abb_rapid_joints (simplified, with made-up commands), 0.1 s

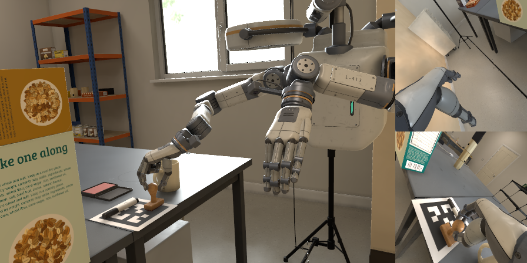R joints -3 74 -13 114 16 -75 89, 420 -450 809, 17 -20 -96, 61 -75 26, 24, tips 15 25 124, 24 64 125, 6 63 125, -10 40 60, -21 40 55. L joints 77 13 -68 87 42 -93 64, 531 -16 921, 0 0 -100, -100 0 0, 96, tips 15 12 123, 21 -106 124, 4 -106 125, -13 -107 122, -28 -104 102. Torso joints 492. Camera 1153 202 1136, -82 -54 -17, -54 84 -7
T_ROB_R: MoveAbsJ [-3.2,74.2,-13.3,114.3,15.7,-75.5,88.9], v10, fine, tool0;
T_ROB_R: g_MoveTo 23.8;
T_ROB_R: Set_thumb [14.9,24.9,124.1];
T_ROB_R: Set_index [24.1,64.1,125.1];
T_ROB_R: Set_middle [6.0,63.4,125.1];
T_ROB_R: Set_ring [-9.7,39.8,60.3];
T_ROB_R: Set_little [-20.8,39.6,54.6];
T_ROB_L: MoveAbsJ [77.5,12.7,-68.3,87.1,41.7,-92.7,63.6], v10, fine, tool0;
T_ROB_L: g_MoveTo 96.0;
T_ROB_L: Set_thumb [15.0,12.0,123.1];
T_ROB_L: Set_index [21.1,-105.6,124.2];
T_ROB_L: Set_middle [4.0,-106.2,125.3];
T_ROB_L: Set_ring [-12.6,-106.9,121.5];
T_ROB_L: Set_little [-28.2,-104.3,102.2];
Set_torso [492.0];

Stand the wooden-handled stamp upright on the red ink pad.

T_ROB_R: MoveAbsJ [-3.9,78.0,-10.2,116.3,20.2,-76.6,88.6], v200, fine, tool0;
T_ROB_R: g_MoveTo 9.0;
T_ROB_R: Set_thumb [15.9,35.7,121.9];
T_ROB_R: Set_index [23.3,58.7,123.8];
T_ROB_R: Set_middle [5.8,57.9,123.1];
T_ROB_R: Set_ring [-9.8,39.9,58.1];
T_ROB_R: Set_little [-20.9,39.5,54.1];
